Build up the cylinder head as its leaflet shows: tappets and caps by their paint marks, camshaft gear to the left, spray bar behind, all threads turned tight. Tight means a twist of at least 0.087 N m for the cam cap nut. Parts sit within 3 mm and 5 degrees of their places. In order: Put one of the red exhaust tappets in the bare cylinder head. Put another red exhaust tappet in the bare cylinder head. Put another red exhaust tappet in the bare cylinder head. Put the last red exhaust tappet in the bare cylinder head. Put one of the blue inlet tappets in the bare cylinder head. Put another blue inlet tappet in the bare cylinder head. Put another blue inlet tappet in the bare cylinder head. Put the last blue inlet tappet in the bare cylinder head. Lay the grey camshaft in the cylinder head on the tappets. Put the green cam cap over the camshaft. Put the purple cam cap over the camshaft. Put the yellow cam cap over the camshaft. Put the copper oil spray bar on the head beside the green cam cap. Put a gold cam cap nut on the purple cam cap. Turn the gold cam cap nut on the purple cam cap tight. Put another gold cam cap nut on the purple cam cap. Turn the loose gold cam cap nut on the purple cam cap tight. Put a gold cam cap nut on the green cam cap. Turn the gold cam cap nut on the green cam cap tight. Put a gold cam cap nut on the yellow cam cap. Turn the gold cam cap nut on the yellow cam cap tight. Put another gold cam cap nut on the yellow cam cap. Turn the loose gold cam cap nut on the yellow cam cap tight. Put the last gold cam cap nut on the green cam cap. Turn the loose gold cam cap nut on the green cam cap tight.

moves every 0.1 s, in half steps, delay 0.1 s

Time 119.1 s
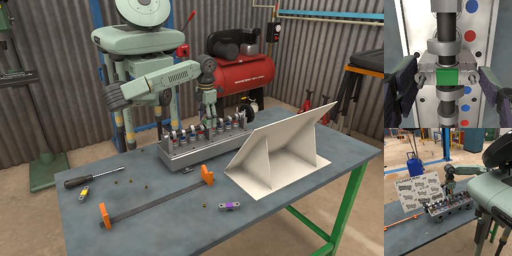C528 R513625501500600500451500587070e429586476

R500500500500500500509
hold
hold
hold
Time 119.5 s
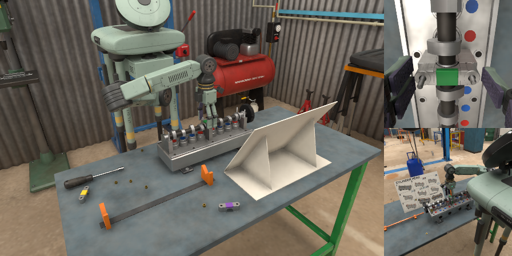C528 R513625501500600500451500587079e429586476

hold
R500490500
R498476500
R500458500500498500500
R501448496498492500500
R501454482498480502500
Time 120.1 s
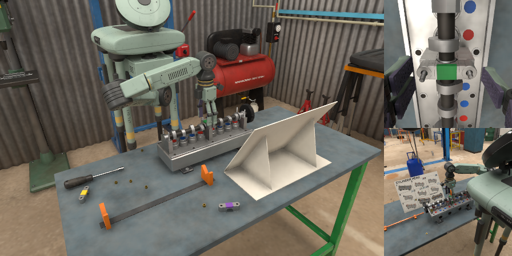C528 R513620501501600500451500587079e430584476

R503466461500470502503e506496499
R508480433502464500500e495492505
R510492411500464500500e491494506
R509502397498468500500e495494505
